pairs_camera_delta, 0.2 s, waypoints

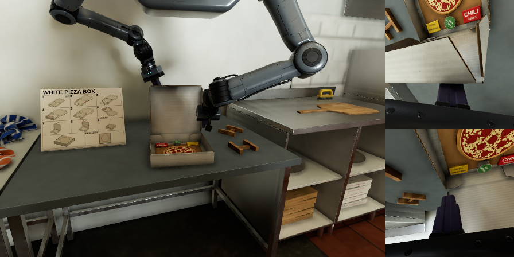R 52 -20 1049, -12 45 89, -99 2 -15, 0. L -159 -178 1170, 35 87 34, -90 21 38, 0. Base. Camera 461, 2 -95 -31

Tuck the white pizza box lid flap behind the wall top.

R: position x=-3 y=+36 z=-40 rotation rx=-6.9 ry=+0.0 rz=-1.4 | L: position x=+0 y=+0 z=+0 grip=+1 | base forward=+0 left=+0 turn_left=+0.0
